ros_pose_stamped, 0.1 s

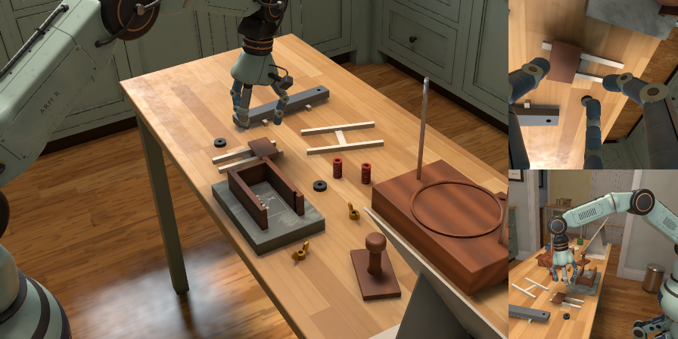R 472 333 107, -20 -3 -98, -98 7 19, 51, tips 0 -59 147, 18 10 146, -18 11 147. Base. Camera 221 -783 779, 18 80 -57, 96 -27 -8
pose: {position: {x: 0.4720, y: 0.3330, z: 0.1072}, orientation: {x: 0.679, y: -0.727, z: -0.055, w: 0.084}}
gripper: {position: 0.0514}
thumb: {thumb_x: 0.0000, thumb_y: -0.0592, thumb_z: 0.1469}
index: {index_x: 0.0180, index_y: 0.0102, index_z: 0.1463}
middle: {middle_x: -0.0183, middle_y: 0.0108, middle_z: 0.1467}
base: {forward: 0.0000, left: 0.0000, turn_left: 0.000}

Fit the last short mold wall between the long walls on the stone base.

pose: {position: {x: 0.4762, y: 0.3471, z: 0.0745}, orientation: {x: 0.738, y: -0.665, z: -0.075, w: 0.085}}
gripper: {position: 0.0516}
thumb: {thumb_x: 0.0000, thumb_y: -0.0595, thumb_z: 0.1469}
index: {index_x: 0.0175, index_y: 0.0096, index_z: 0.1464}
middle: {middle_x: -0.0182, middle_y: 0.0108, middle_z: 0.1467}
base: {forward: 0.0000, left: 0.0001, turn_left: 0.000}
